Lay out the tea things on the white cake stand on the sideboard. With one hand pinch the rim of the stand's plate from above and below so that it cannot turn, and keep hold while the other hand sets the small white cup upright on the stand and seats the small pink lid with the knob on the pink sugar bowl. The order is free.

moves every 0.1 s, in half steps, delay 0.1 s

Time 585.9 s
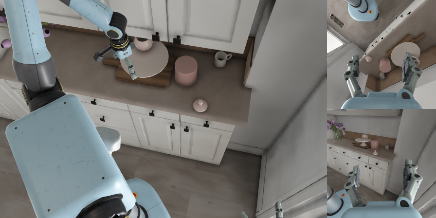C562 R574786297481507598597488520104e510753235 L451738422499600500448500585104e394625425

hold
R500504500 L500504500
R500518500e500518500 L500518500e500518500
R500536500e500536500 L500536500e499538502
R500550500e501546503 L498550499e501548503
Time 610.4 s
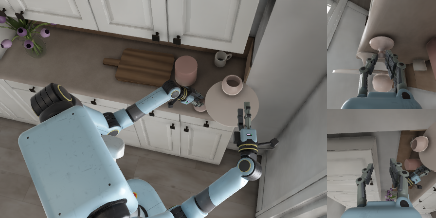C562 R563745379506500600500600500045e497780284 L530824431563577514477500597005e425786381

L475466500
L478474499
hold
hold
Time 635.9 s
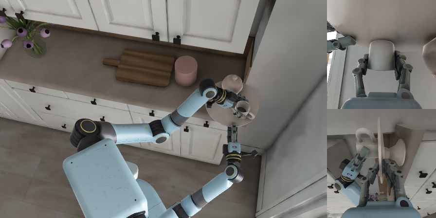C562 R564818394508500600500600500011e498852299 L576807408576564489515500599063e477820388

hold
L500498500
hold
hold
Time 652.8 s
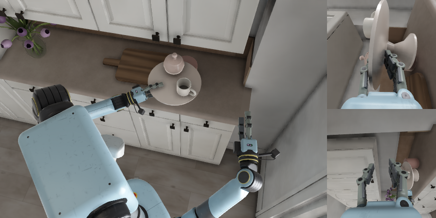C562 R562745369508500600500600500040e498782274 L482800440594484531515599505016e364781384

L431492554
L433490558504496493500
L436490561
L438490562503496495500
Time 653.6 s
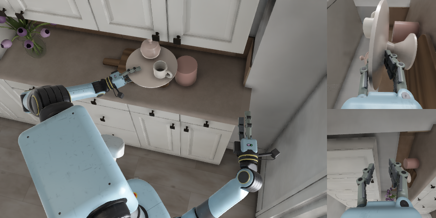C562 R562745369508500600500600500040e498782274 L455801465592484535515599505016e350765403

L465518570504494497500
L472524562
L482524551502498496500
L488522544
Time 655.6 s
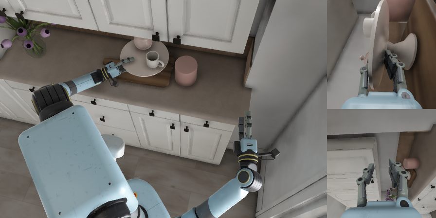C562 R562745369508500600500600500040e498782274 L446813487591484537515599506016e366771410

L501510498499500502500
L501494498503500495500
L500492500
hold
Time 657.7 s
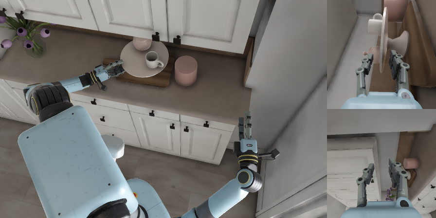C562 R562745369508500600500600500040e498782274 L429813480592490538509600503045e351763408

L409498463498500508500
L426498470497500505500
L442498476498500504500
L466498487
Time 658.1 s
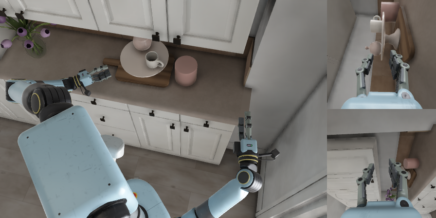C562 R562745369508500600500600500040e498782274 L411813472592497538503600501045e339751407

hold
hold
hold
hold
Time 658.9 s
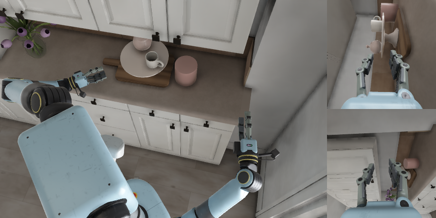C562 R562745369508500600500600500040e498782274 L406813471592497538502600501045e337749406

hold
hold
hold
hold
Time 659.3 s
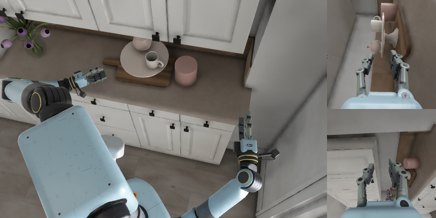C562 R562745369508500600500600500040e498782274 L406813471592497538503600501045e337749406

done
